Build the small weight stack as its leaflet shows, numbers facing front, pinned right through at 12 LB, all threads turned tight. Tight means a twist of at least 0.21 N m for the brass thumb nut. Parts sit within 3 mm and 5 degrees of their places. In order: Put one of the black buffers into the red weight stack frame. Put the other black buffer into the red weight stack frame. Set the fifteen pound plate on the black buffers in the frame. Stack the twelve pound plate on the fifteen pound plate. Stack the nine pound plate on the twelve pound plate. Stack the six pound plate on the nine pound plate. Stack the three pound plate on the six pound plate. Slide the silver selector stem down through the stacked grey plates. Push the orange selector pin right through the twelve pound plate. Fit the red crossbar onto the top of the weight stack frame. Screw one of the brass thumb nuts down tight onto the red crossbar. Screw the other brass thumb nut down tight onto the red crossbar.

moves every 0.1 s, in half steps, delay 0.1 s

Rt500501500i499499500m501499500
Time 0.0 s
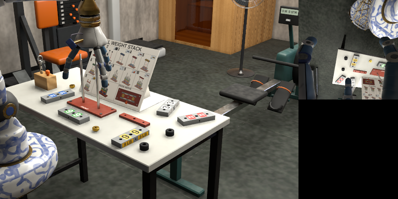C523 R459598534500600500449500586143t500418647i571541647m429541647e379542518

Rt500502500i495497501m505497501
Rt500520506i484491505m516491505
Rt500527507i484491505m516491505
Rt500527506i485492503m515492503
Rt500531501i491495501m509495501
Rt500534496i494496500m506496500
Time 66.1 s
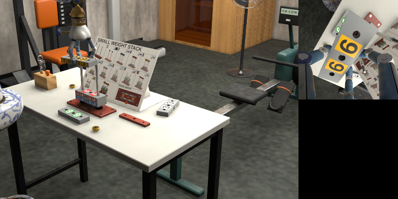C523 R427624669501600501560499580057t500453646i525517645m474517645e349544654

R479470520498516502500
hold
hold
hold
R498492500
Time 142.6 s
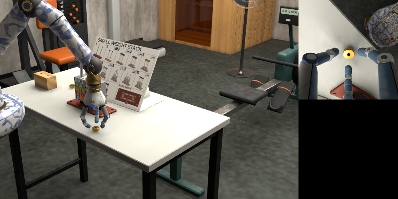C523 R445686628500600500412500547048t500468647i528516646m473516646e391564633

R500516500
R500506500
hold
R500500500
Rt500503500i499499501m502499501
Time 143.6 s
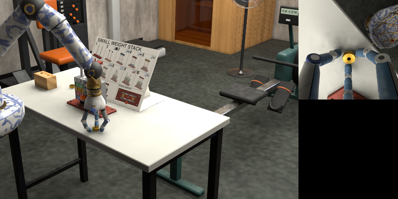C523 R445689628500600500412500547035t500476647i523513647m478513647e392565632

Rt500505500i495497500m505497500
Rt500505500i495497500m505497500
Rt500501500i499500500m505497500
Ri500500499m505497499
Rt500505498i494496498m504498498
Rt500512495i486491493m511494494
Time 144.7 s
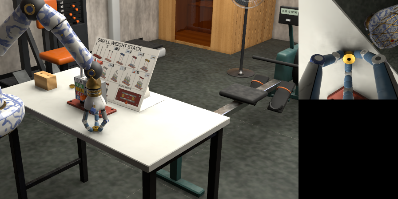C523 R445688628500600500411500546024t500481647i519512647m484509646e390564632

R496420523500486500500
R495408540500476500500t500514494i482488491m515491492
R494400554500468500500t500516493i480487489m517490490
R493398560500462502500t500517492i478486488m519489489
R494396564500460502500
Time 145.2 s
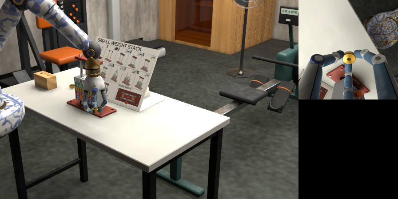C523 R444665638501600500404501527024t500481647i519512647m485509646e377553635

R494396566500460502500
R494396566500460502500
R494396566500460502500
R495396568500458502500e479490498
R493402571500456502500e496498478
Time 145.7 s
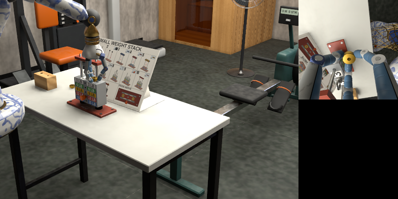C523 R443639654500600500400500494024t500481647i519512647m485509646e368549637

R493420581500450502500e521510461
R493440589500446502500e545522459
R495464578500452500500e550528466
R495484560502464500500e546528477
R498494533502480502500e530518488
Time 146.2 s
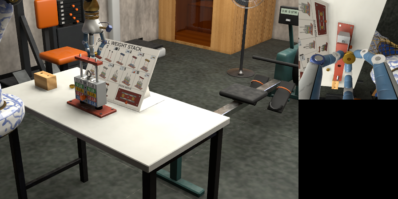C523 R441620675500600498413500451024t500481647i519512647m485509646e374552629

R500498512
Ri479485488
R498500500502500500500
hold
R500500500
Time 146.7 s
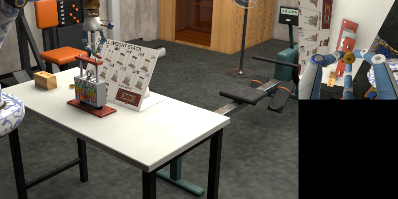C523 R440620679500600500417500444024t500481647i519511647m485509646e377554628

hold
hold
R508512498498500498500
R512522498
R510522500498500498500
R504518499
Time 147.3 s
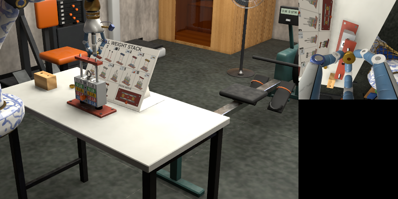C523 R442623679501600499417500444024t500481647i519511647m485509646e379555628

R500516498
R500516498
R500510500t501512495i484489492m512492494
R500510500t501514494i482488490m513491493
Rt501516493i480487489m514490492
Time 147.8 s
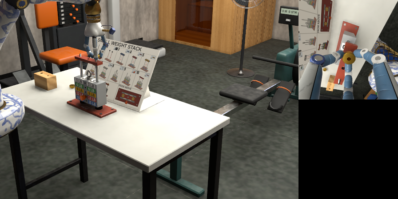C523 R442626679502600498417500444024t500480647i520511647m486509645e379555628

Rt501518491i478486487m516489490
R500506500t501518491m516489491
R498498500t501518491
R496488501t501518491
R496488501
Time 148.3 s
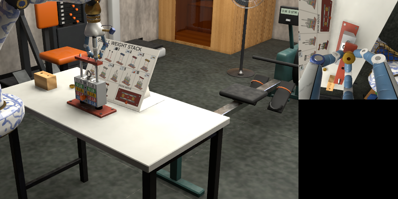C523 R442625679501600498417500444024t500480647i519511647m485509646e379555628

Rt501513495i484489492m511492495
Rt501513494
Rt501513494m512492494
R500500500t501514494
R500504500500500498500
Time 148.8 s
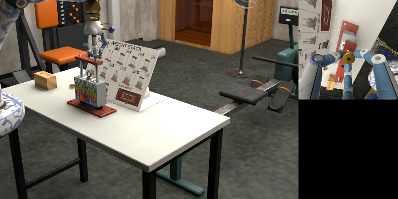C523 R442624679501600498417500444024t500480647i519511647m484509647e378554628

R500510500499500494500
R500516500
R498516500
R500510500
hold
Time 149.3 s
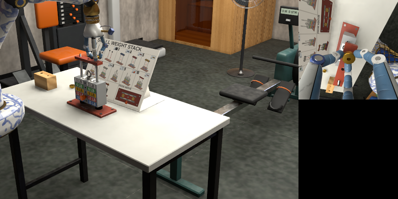C523 R442627679504600497417502444024t500480647i519511647m484509647e378554628

hold
hold
R500500500500548500500
R502500500500598500500
R502500498500618498500t501514493i483488490m513492493
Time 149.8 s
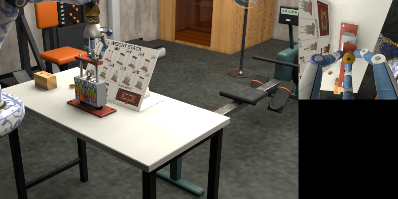C523 R442627679502600497403502476024t500480647i519511647m484509646e377554631

R501500496500620498500t501516492i481487489m515491491
R501500496500618500500t501517492i480486488m517489490
R501500496500618500500t501518491i479486487m518489489
R499500496498620500500t501518491
R499500494498620500500t501518492e498500511
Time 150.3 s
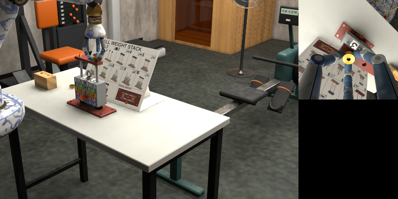C523 R443628679498600496436502577024t500480647i519511646m484508646e376553636

R497500494500618500500
R497500494500610500500
R495500497498570500500
hold
Rt501517491i480484488
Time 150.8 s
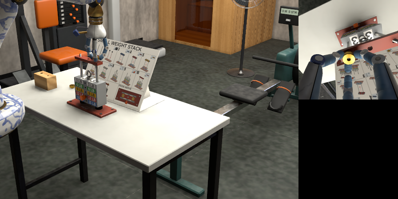C523 R443628678497600498506502600024t500481647i518512646m484509646e375552638

hold
R496500499500508502500
R497500496500546502500
R499500496500588500500
R499500496500608500500
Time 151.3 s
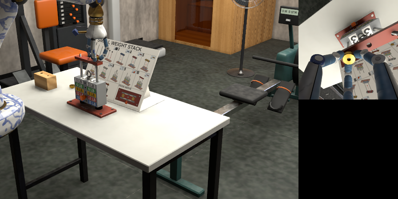C523 R443628678496600500539502592024t500481646i519511647m484509646e375552639

R499500494500614500500
R499500496500614500500
R499500496500614500500
R497500496498614500500
R498500498498614500500
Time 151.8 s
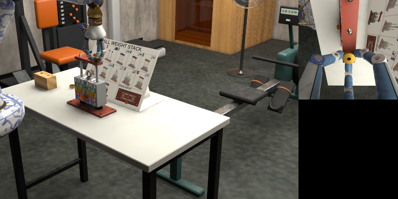C523 R442628677498600504600502510024t500480647i520510647m486509646e371550642

R496500499500612500500t501518491m516489490e484494503
R496500499500612498500
R498500500500614498500
R498500500500614500500t501518491i477487487m515488491
R498500502500614500500
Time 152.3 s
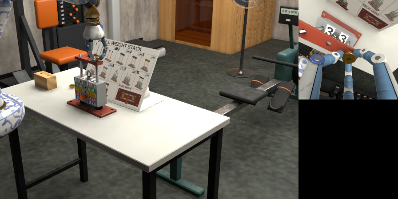C523 R442628678502600504565502424024t500480647i520509647m486509646e367549644

R498500502498614500500t501519491i477488487
R498500502498614500500t501519491
R500500502500612500500t501519491
R500500502500614498500t501518491
R500500502498606500500t501519491
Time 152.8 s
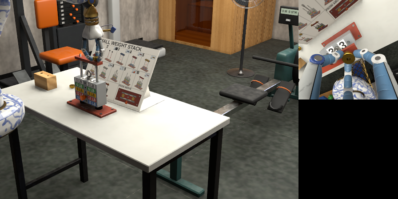C523 R442628678504600501465502406024t500480647i519510647m485508646e365549648

R500500500498566500500t501519491
R502500500500524500500t501519491
Rt501519491i479486487
R500500498t501518491
Rt501512495i486491493m510493495
Rt500504498i495497498m503498498
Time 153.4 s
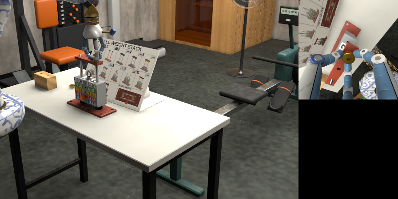C523 R442628679504600499431502428025t500479647i519510647m484508646e365549651

Rt500499500i500501500m500501500
Rt500499500i501501500m499501500
R500500500500492500500t500499500i501501500m499501500
R502498498498454502500t500499500i502501500m498501500
R502498498496412503500t500495500i505503500m494504500e511500484
R502498498499394504500t500493499i505503500m492506500
R501496496499390504500i503502500
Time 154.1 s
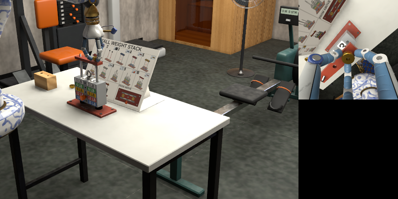C523 R442628678503600499469500405035t500474647i523513647m479511646e366549648

R500496498499388504500t500498500m497502500
R502498498499388504500
R504498497501390504500
R502498500501390504500
R502500500500390502500
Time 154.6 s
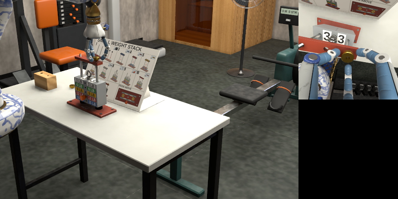C523 R442627677501600500558499419042t500471647i525514647m475514647e368550646

R502500500500390502500
R502500500500390502500
R502500502502390500500
R502500502502390500500
R500500502500388500500
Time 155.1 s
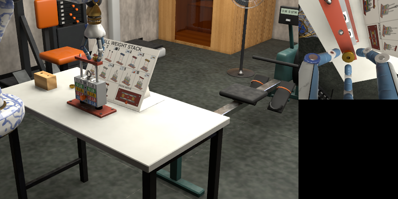C523 R443627678500600500598500519042t500471647i525514647m475514647e370550642

R500500502500390500500e511504484
R500500500500390502500
R500500500500390502500
R501498504500390500500
R500498502500390500500
